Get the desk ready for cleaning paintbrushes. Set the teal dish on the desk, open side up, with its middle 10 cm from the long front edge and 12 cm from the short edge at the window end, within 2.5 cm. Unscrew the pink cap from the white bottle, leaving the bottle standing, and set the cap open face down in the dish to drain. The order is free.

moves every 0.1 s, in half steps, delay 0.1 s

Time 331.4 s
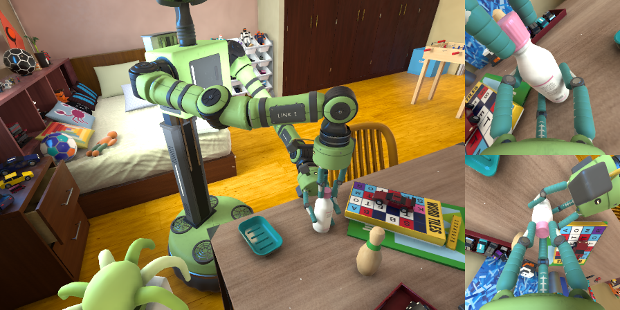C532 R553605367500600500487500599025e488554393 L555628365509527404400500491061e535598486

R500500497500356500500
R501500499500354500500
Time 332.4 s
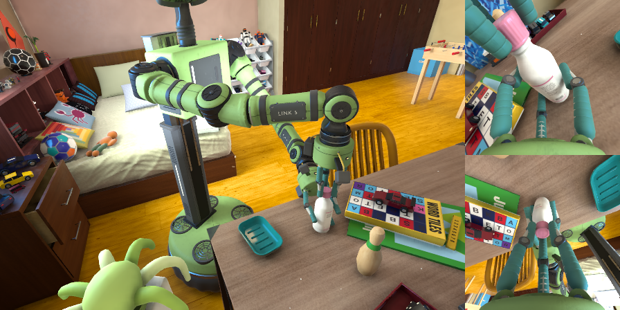C532 R552605367500600500413500450025e488552393 L555628365509528404400500491061e535599487

R500488500500464500500
R500488500
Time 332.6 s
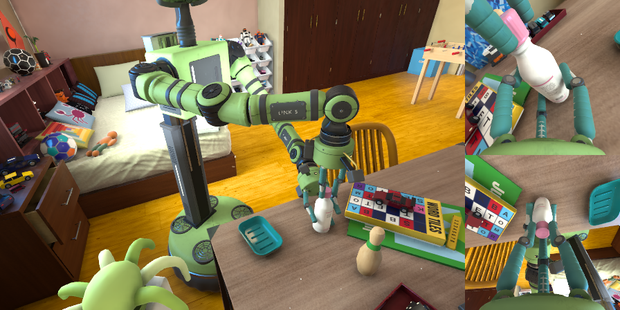C532 R553605367500600500427500431025e488552393 L555628365509528404400500491061e535599487

hold
hold
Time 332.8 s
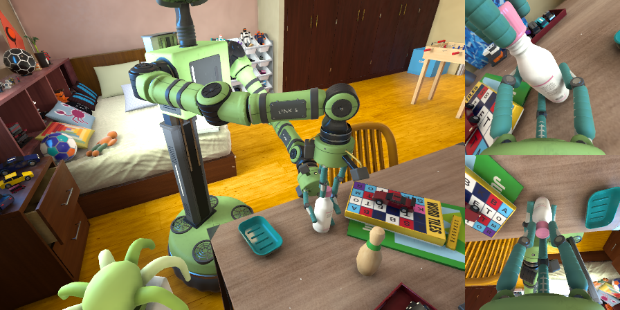C532 R553604367500600500431500427025e488551392 L555628365509528404400500491061e535599487

hold
hold
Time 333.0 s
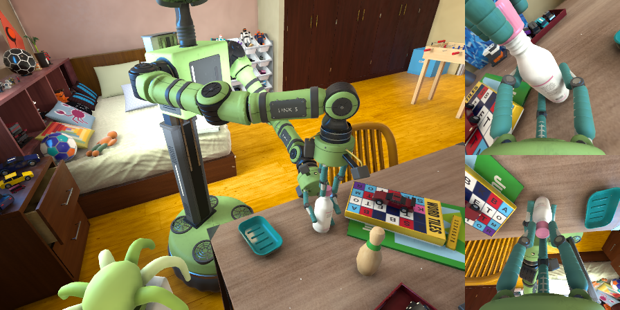C532 R552603367500600500432500427025e488551392 L555628365509527404400500491061e535599487

R501494499
R500486500
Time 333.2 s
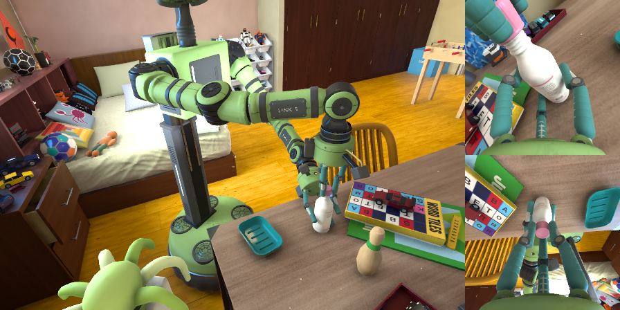C532 R552603367500600500432500427025e488551392 L555628365509528404400500491061e535599487

R500478500
R496474499
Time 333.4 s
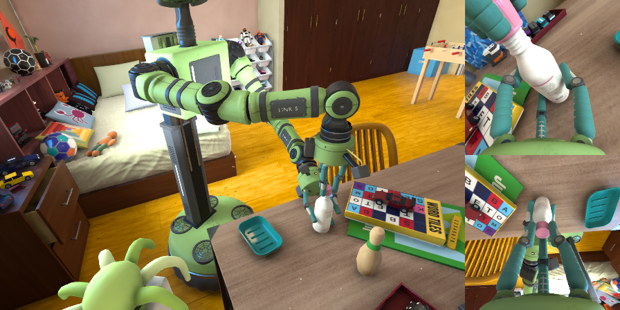C532 R552602367500600500432500427025e488550392 L555628365509528404400500491061e535599487

R483478495
R464486492 L500500500500500500510
